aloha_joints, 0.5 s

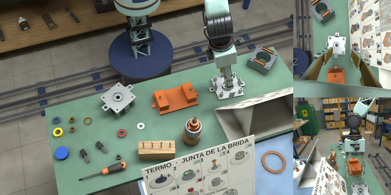R joints -6 48 99 27 33 83, 850 166 150, 4 25 -97, 98 -18 0, 83. Torso joints 235. Base. Camera 1534 -377 1286, -52 14 -85, 30 95 -3
[-0.101, 0.836, 1.720, 0.474, 0.568, 1.450, 0.47, 0.235, 0.000, 0.000, 0.000]

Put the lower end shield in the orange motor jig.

[-0.257, 0.858, 1.706, 0.020, 0.572, 1.914, 0.47, 0.235, 0.000, 0.000, 0.000]
